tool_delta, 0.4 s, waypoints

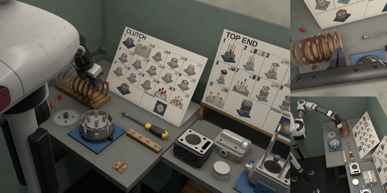R -158 723 1050, 23 92 31, 80 0 -61, 2. Base. Camera 1643, 4 59 80, 100 -6 0

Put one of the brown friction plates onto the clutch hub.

R511500467494498499498 B500500500
